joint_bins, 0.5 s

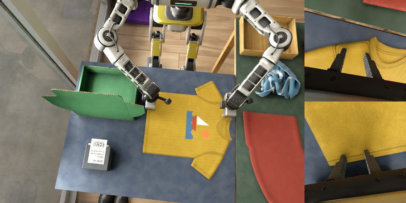R joints 95 22 -117 80 99 -66 -34, 502 -115 24, 0 0 -100, 100 -2 0, 43. L joints 98 40 -123 81 -78 64 -55, 509 266 25, 0 0 -100, 100 -2 0, 43. Torso joints 379. Base. Camera 855 -78 1220, -29 -3 -96, -8 100 0

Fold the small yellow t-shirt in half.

125 127 127 127 126 130 128 100 126 127 128 127 127 126 128 100 128 128 128 128
